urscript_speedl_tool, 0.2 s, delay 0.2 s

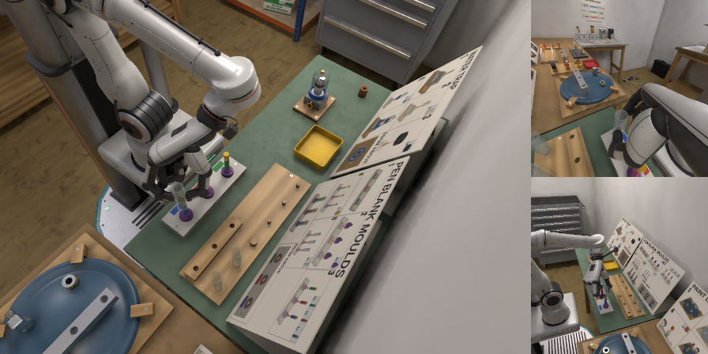R -152 695 358, 3 88 -47, -100 -1 -8, 10, tips 25 44 154, 25 86 156, 10 64 89, -14 61 80, -31 60 72. Camera 802, 5 85 52, 100 -6 0

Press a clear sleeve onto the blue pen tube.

speedl(in_tool([-0.025, -0.001, 0.049, 0.00, 0.00, 0.00]), a=5)
rq_move(255)
set_thumb([0.000, 0.000, 0.000])
set_index([0.000, 0.000, 0.000])
set_middle([0.000, 0.000, 0.000])
set_ring([0.000, 0.000, 0.000])
set_little([0.000, 0.000, 0.000])
